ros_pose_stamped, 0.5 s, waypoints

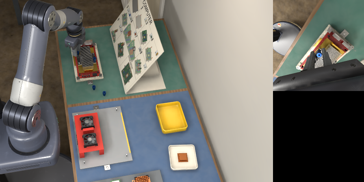R 301 424 878, 0 0 -100, 57 82 0, 23. Base. Camera 236 -845 2269, 17 57 -80, 98 -21 6
pose: {position: {x: 0.3012, y: 0.4235, z: 0.8775}, orientation: {x: 0.301, y: 0.954, z: -0.001, w: 0.001}}
gripper: {position: 0.0231}
base: {forward: 0.0000, left: 0.0000, turn_left: 0.000}

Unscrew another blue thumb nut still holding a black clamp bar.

pose: {position: {x: 0.3061, y: 0.4260, z: 0.8783}, orientation: {x: 0.753, y: 0.658, z: -0.003, w: 0.000}}
gripper: {position: 0.0199}
base: {forward: 0.0002, left: -0.0004, turn_left: 0.000}
